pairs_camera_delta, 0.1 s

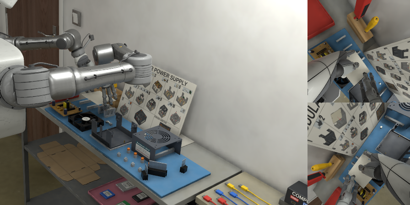R -253 -104 1944, -49 5 87, 43 88 19, 59, tips 26 89 116, 37 158 100, 6 169 105, -25 160 101. L -251 -101 1940, 66 69 -29, 19 -54 -82, 58, tips 26 -88 116, 37 -155 104, 6 -170 106, -24 -160 101. Base. Camera 922, 9 -91 -41

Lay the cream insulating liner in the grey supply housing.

R: position x=+15 y=+15 z=-31 rotation rx=+0.4 ry=-0.5 rz=+0.5 grip=-1 thumb thumb_x=+0 thumb_y=-1 thumb_z=+1 index index_x=+0 index_y=+0 index_z=+0 middle middle_x=+1 middle_y=-2 middle_z=+2 ring ring_x=-1 ring_y=-4 ring_z=+4 | L: position x=+19 y=+17 z=-33 rotation rx=-0.8 ry=+0.3 rz=-0.5 grip=-1 thumb thumb_x=+0 thumb_y=+0 thumb_z=+0 index index_x=+0 index_y=-2 index_z=-3 middle middle_x=+0 middle_y=+2 middle_z=+2 ring ring_x=+0 ring_y=+4 ring_z=+5
